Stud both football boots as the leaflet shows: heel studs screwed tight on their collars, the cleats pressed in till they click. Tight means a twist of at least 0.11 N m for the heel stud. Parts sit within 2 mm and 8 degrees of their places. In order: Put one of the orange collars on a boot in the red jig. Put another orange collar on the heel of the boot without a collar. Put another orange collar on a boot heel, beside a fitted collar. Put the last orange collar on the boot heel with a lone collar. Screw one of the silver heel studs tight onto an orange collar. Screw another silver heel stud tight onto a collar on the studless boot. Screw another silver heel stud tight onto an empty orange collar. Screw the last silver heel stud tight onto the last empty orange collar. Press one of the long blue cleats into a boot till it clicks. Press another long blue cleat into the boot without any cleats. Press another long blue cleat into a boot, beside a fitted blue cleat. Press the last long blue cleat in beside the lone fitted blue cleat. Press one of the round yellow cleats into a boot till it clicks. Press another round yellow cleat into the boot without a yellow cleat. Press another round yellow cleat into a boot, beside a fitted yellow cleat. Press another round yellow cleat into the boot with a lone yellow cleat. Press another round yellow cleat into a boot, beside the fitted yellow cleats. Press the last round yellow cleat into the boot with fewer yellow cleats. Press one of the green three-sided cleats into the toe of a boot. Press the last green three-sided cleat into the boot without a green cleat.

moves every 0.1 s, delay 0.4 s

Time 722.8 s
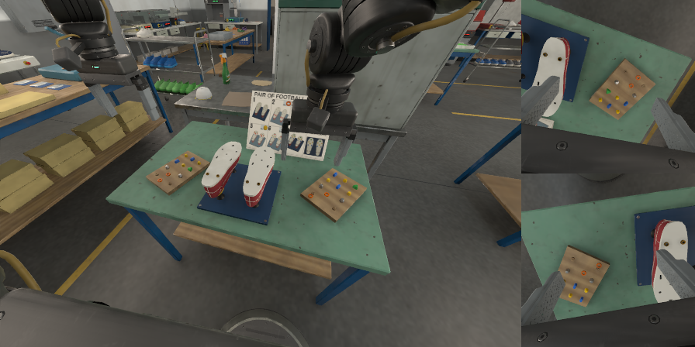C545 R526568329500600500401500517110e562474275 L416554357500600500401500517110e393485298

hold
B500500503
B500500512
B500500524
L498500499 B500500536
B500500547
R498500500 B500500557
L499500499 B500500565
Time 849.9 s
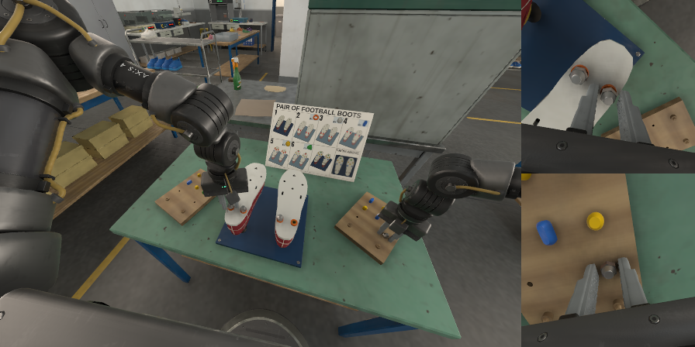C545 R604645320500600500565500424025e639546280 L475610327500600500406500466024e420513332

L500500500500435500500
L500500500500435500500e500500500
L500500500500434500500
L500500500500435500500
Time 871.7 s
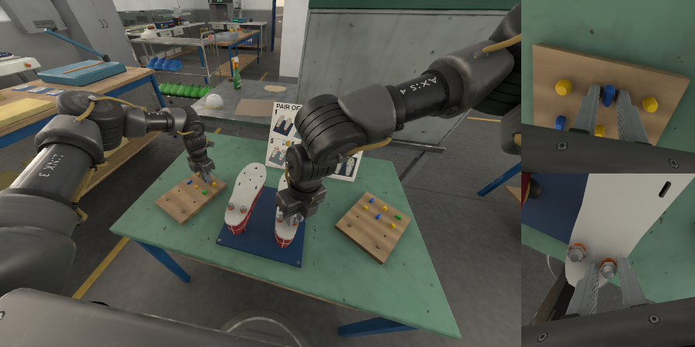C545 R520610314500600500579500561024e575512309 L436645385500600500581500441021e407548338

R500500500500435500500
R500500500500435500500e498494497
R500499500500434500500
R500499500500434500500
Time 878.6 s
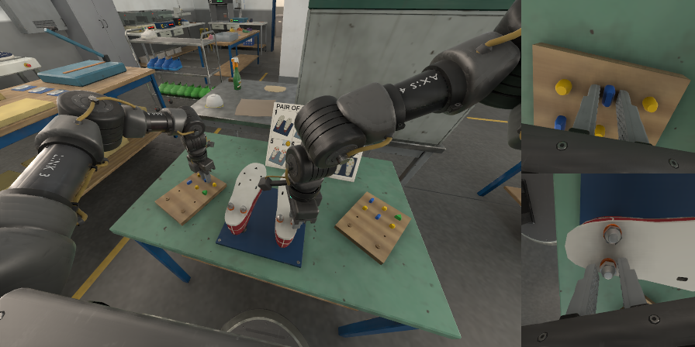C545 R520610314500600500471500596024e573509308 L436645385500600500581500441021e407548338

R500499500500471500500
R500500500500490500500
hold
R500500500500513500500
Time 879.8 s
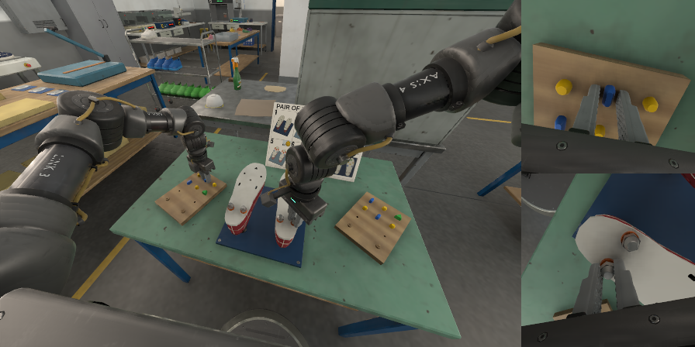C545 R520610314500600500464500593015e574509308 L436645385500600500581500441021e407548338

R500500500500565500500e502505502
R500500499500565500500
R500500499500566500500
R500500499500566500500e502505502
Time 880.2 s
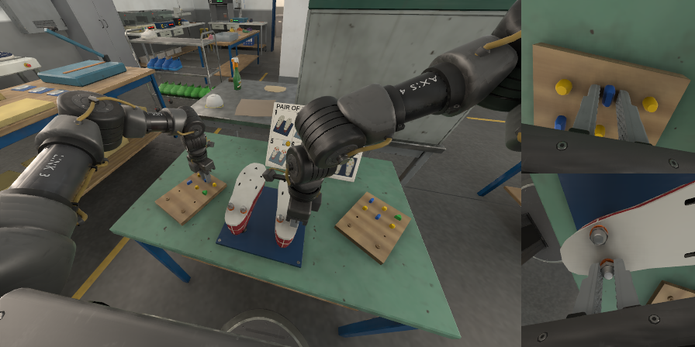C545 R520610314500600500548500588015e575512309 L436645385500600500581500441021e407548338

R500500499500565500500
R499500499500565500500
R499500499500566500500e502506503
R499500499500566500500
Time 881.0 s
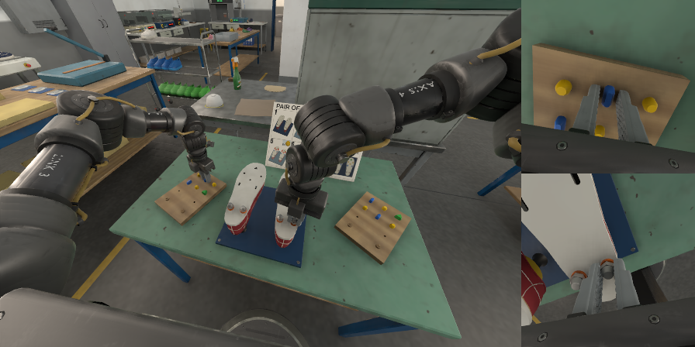C545 R520610314500600500578500437015e576516311 L436645385500600500581500441021e407548338

R499500500500566500500e502505502
R499500500500566500500
R499500500500565500500
R499500500500553500510
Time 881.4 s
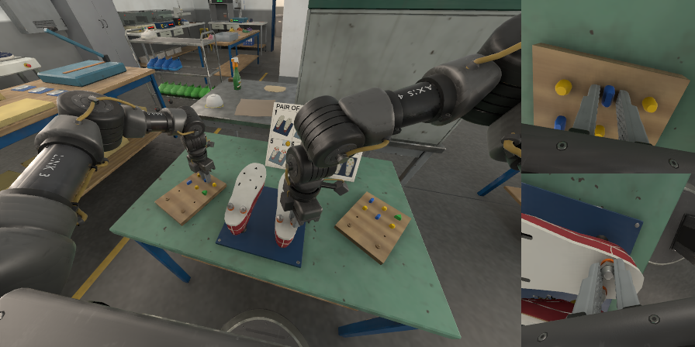C545 R520610314500600500503500400015e577518312 L436645385500600500581500441021e407548338

R499500500500530500509
hold
hold
R500500500500487500500e500497499
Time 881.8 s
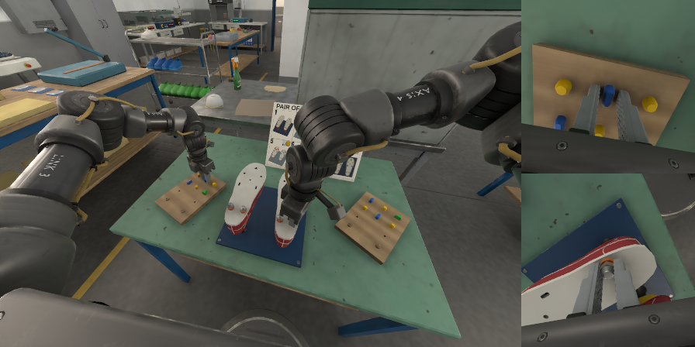C545 R520610314500600500428500430015e577520313 L436645385500600500581500441021e407548338

R500500500500464500500
R500499500500444500500
R500499499500435501500e500493497
R500499500500435501500
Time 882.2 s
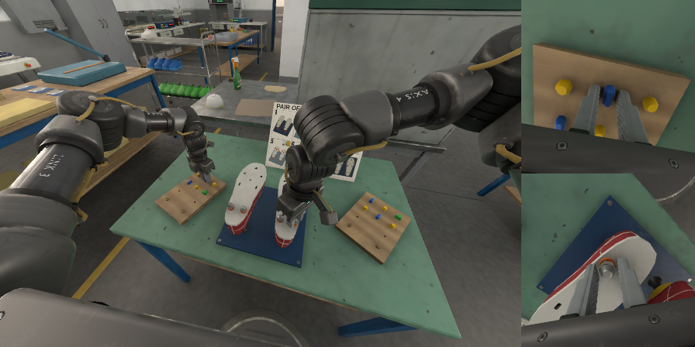C545 R520610314500600500425500434024e577520313 L436645385500600500581500441021e407548338

R501500500501435500500
R500500500501434500500e497494498
R500500500500434500500
R500500500500434500500
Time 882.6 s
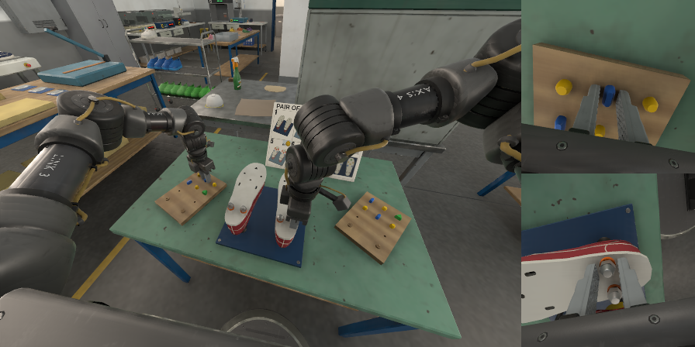C545 R520610314500600500494500400024e577518312 L436645385500600500581500441021e407548338

R500500499500435500500e498494497
R500500499500434500500
R500499500500435500500
R500499500500434500500e498493497
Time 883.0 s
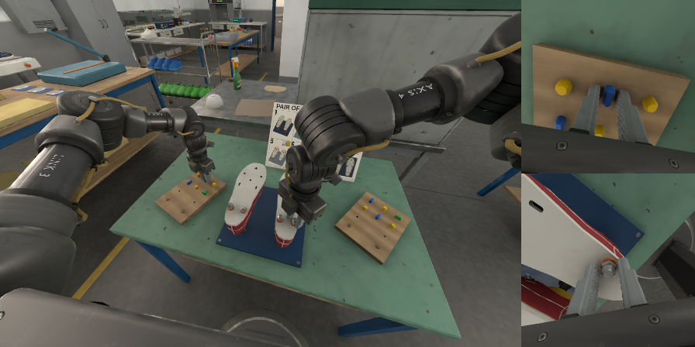C545 R520610314500600500572500431024e577516311 L436645385500600500581500441021e407548338

R500500500500434500500
R500500500500435500500
R500500500500434500500e498494498
R501500500500434500500
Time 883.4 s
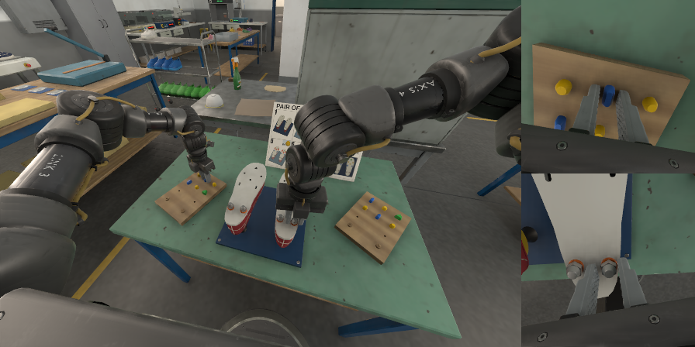C545 R520610314500600500599500512024e576514310 L436645385500600500581500441021e407548338

R501500500500434500500
R500500499500434501500e498494497
R500500500500434500500
R500500500500434500500
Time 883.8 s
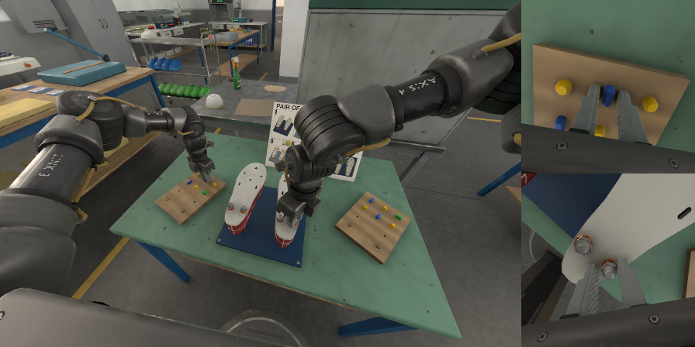C545 R520610314500600500555500583024e574511309 L436645385500600500581500441021e407548338

R500499500500434500500
R500499500500434500500e498493496
R500500500500434500500
R500500500500447500500
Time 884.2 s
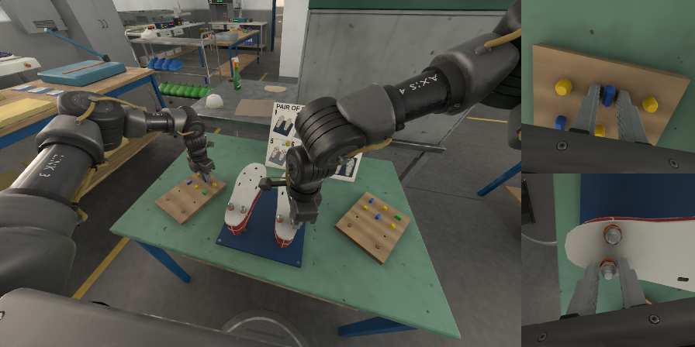C545 R520611314500600500471500596024e573510308 L436645385500600500581500441021e407548338

R500500500500470500500
R500500500
hold
hold
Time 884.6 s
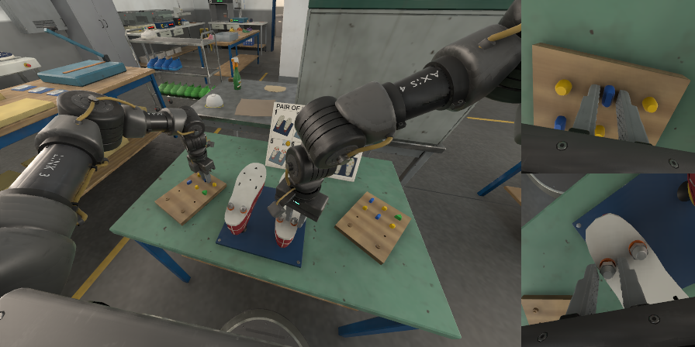C545 R520610314500600500410500544024e572507307 L436645385500600500581500441021e407548338

R500499500500501500476
hold
hold
R499500500
R499500500500513500500
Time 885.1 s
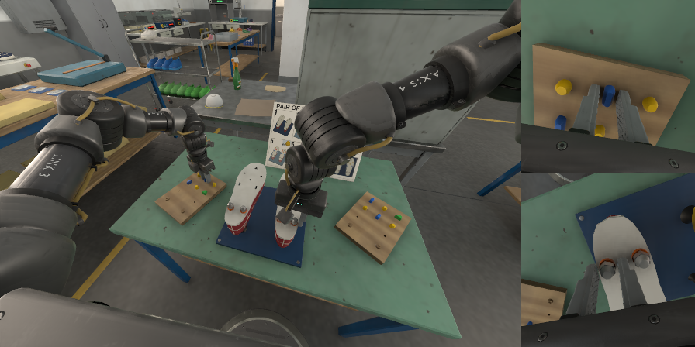C545 R520610314500600500407500536024e572507307 L436645385500600500581500441021e407548338

R499500500500536501500e502501501
R499500500500555501500
R499500500500564501500
R500500500500566500500
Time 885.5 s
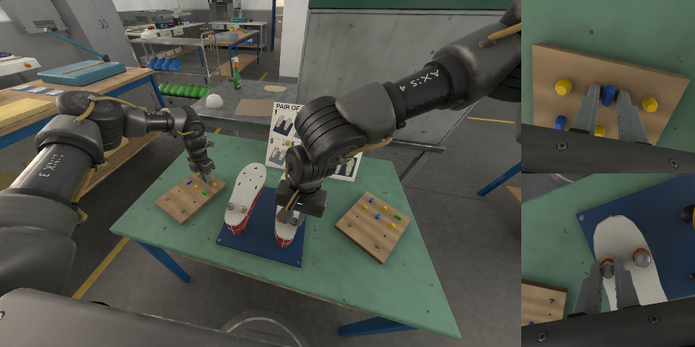C545 R520610314501600500408500540015e572507307 L436645385500600500581500441021e407548338

R500500500500566500500e503506502
R500500500500565500500
R500500500500566500500
R500500500500565500500e502505502
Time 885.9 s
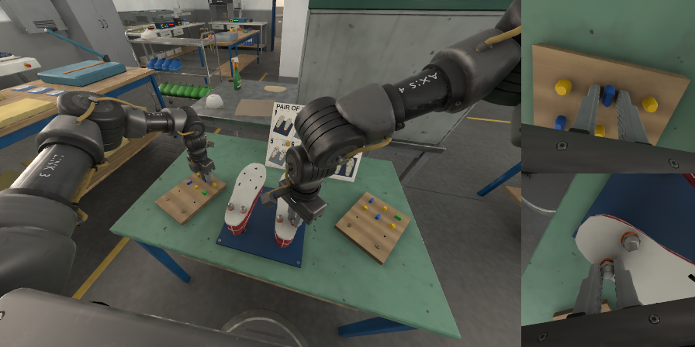C545 R520611314500600500464500593015e573509308 L436645385500600500581500441021e407548338

R500500500500566500500
R500500500500566500500
R500500499500566500500
R499500499500566500500e501504502
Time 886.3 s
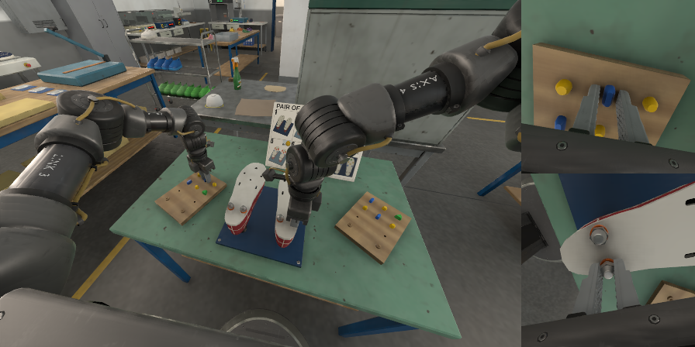C545 R520610314500600500547500588015e575511309 L436645385500600500581500441021e407548338

R499500499500566500500
R499500499500566500500
R499500499500565500500
R499500499500565500500e501504502
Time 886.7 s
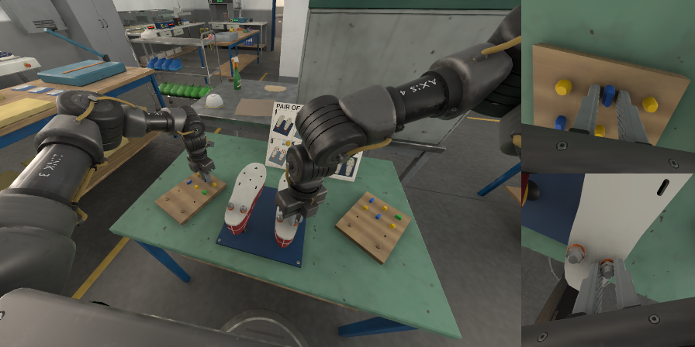C545 R520610314500600500598500520015e576514310 L436645385500600500581500441021e407548338

R499500499500566500500
R499500499500565500500
R499500500500565500500
R499500500500565500500e501504502
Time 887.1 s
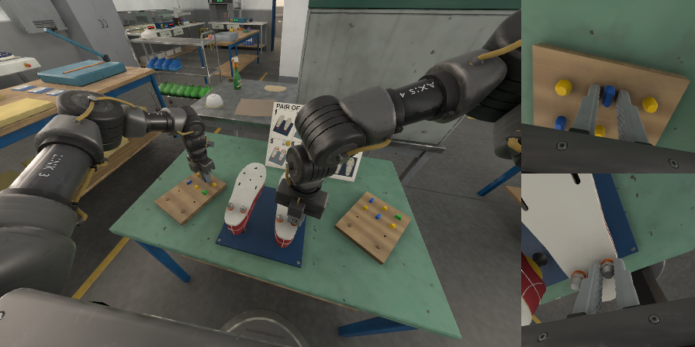C545 R520610314500600500578500438015e576516311 L436645385500600500581500441021e407548338

R499500500500566500500
R499500500500566500500
R499500500500566500500e502505502
R499500500500552500510
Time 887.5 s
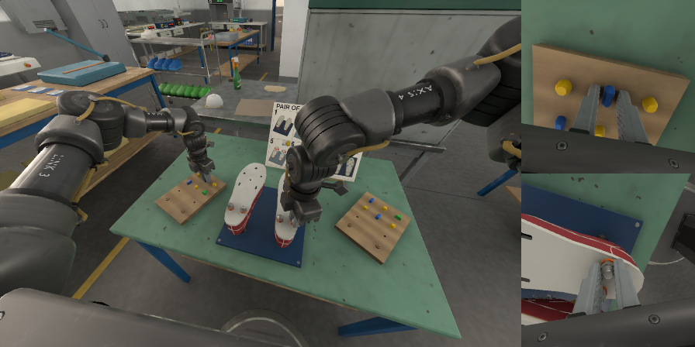C545 R520610314500600500503500400015e577518312 L436645385500600500581500441021e407548338

R499500500500529500509
hold
hold
R500500500500487500500
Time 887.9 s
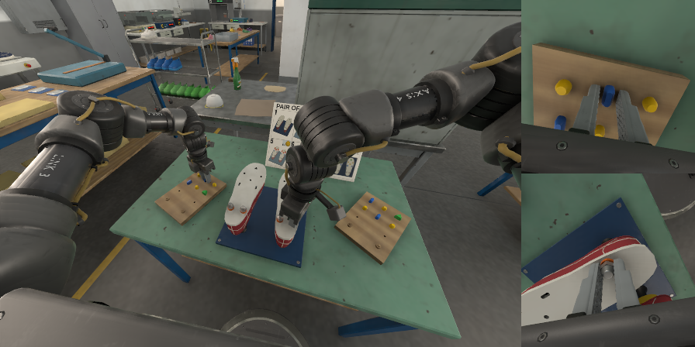C545 R520611314500600500428500431015e577520313 L436645385500600500581500441021e407548338

R500500499500465500500
R500500499500446500500e500494498
R500500500500439500500
R500499500500437500500
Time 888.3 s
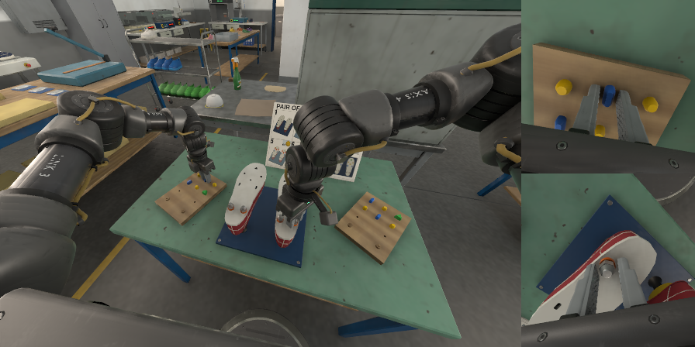C545 R520611314500600500425500434024e577520313 L436645385500600500581500441021e407548338

R501500500500437500500e499494498
R501500500500437500500
R500500500500437500500
R500499500500437500500
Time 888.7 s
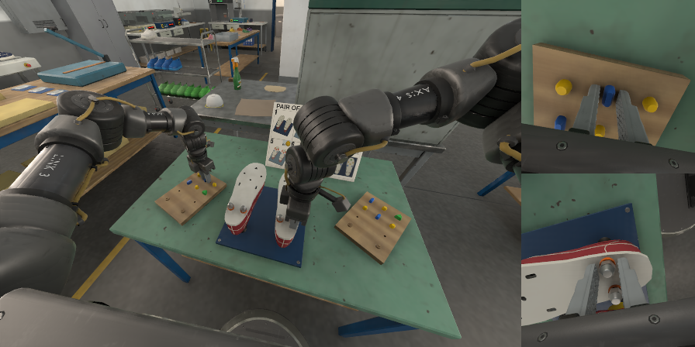C545 R520610314500600500491500400024e577518312 L436645385500600500581500441021e407548338

R500500500500437500500e499493497
R500500500500437500500
R500500499500436500500
R500499499500436500500
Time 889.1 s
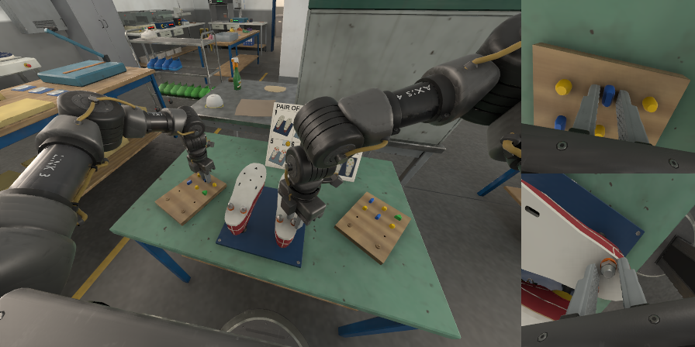C545 R520611314500600500568500426024e576517311 L436645385500600500581500441021e407548338

R500500500500436500500e499493497
R500500500500437500500
R500500500500437500500
R500500500500437500500e500494498
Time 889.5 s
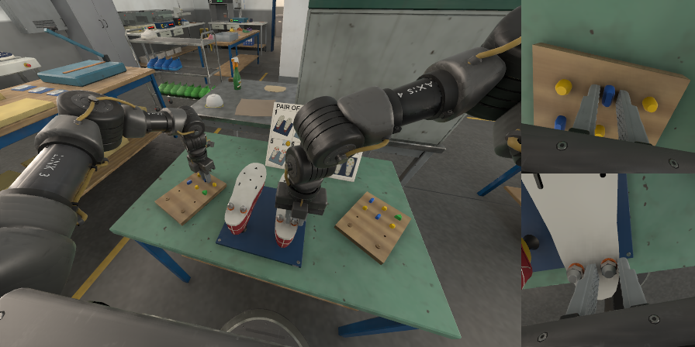C545 R520610314500600500600500501024e575514311 L436645385500600500581500441021e407548338

R501500500500437500500
R500499500500438500500
R500499500500438500500e498494497
R500500500500449500476
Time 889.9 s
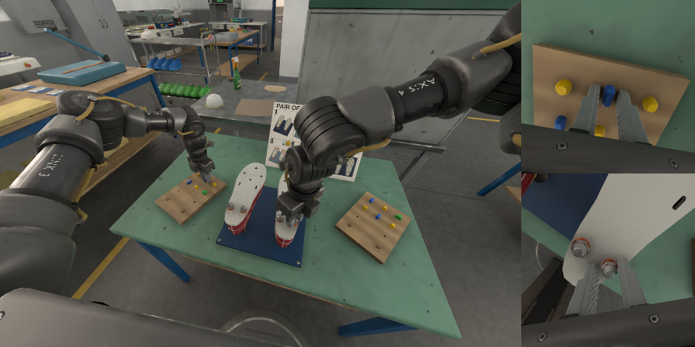C545 R520610314500600500566500576024e575512309 L436645385500600500581500441021e407548338

R500500499500472500500
hold
hold
hold
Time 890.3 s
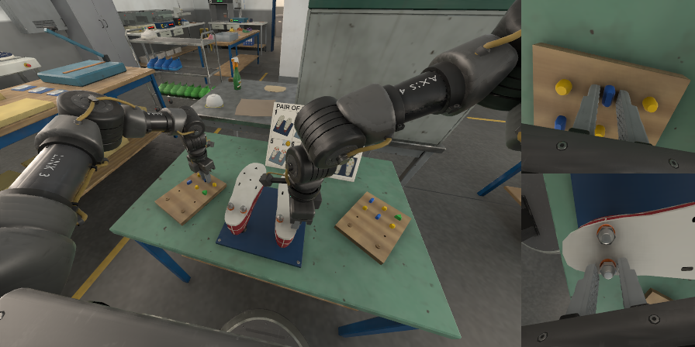C545 R520610314500600500492500600024e574510308 L436645385500600500581500441021e407548338

R500500500499500500500
R500500500499512500500
R500500500500534500500
R500500500500552500500e502504502
R500500500500560500500
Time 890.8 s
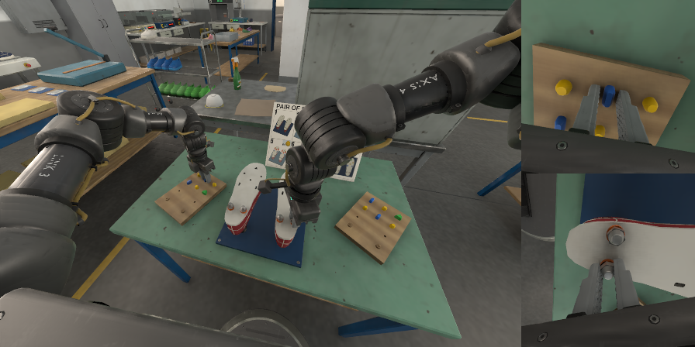C545 R520610314500600501484499599015e574510308 L436645385500600500581500441021e407548338

R500500500500560500500
R500500499500561500500e502504502
R500500499500561500500
R500500499500562500500
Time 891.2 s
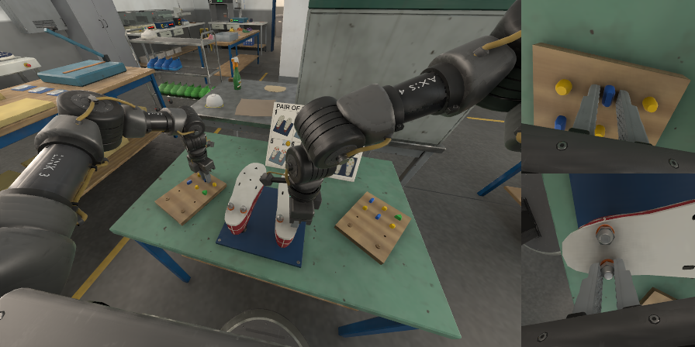C545 R520611314500600500531500595015e574511309 L436645385500600500581500441021e407548338

R500500499500562500500
R500500499500562500500e501504501
R499500499500560500500
R499500499500560500500
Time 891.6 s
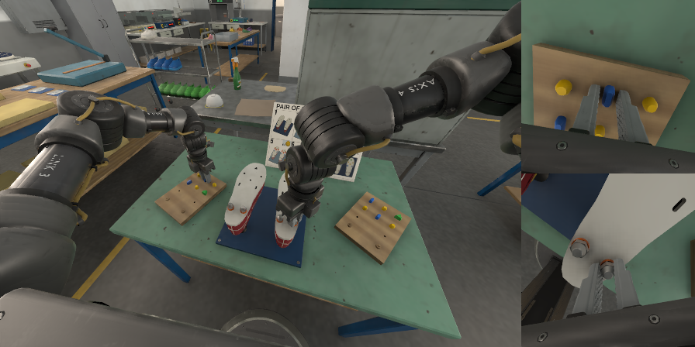C545 R520611314500600500590500544015e575514310 L436645385500600500581500441021e407548338

R499500499500561500500
R499500499500562500500e501504502
R499500499500561500500
R499500499500561500500
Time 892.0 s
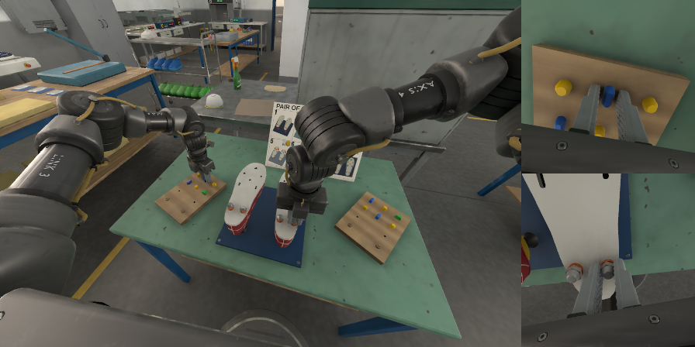C545 R520610314500600500594500465015e576515311 L436645385500600500581500441021e407548338

R499500499500561500500
R499500499500561500500e501504502
R499500500500561500500
R499500500500561500500
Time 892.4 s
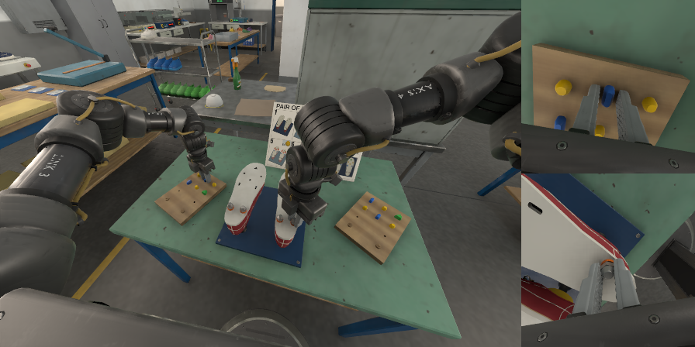C545 R520611314500600500538500408015e577517312 L436645385500600500581500441021e407548338

R499500500500554500500
R499500500500541500500
R499500500500525500500
R499500500501512500500
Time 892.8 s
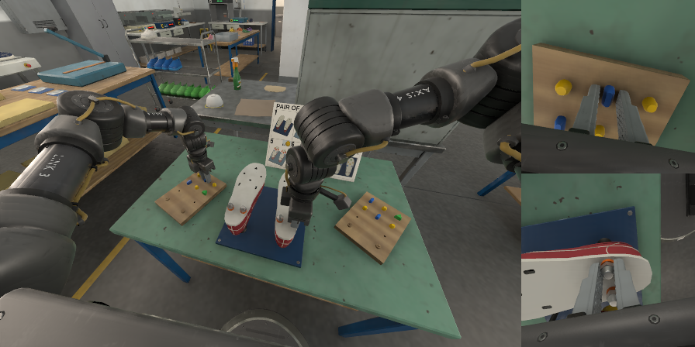C545 R520611314500600500459500409015e577520313 L436645385500600500581500441021e407548338

Re500497499
hold
hold
R499500500500500501510 L500500500500500500479
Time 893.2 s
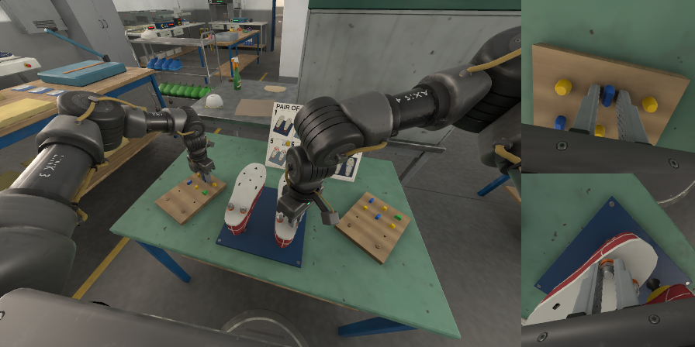C545 R520611314500600500422500438015e577521313 L436645385500600500581500441021e407548338

R499500500500500501509
hold
hold
R500499500 L500499500
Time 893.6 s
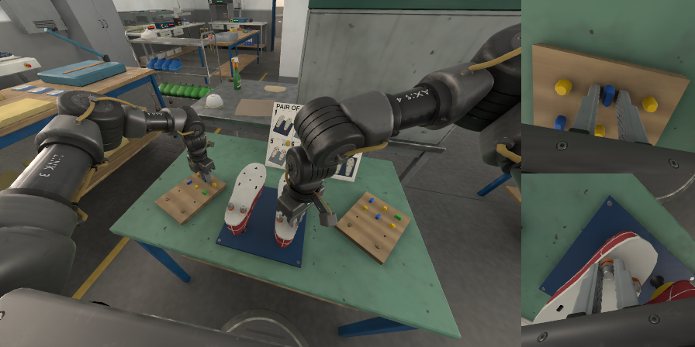C545 R520611314501600500421501439015e577520313 L436645385500600500581500441021e407548338

R500493500 L500493500
R501486500 L500485500
R506478501500498500500e506480490 L501473499
R514475503500494499497e512471484 L504463496500499500500
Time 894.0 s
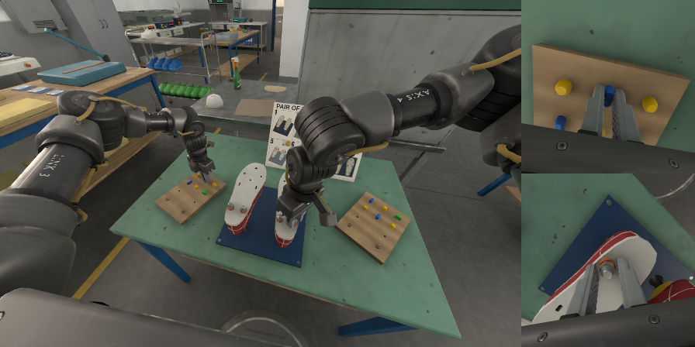C545 R520611314500600500420500439024e578520313 L436645385500600500581500441010e407548338

R530482508500488500500e525476482 L513455491500498500500e500468494
R544495512500482500500e538490484 L522452484500496500500
R553506515500476500500 L530453479499494500500
R554512515500473500500 L535457476499493500500
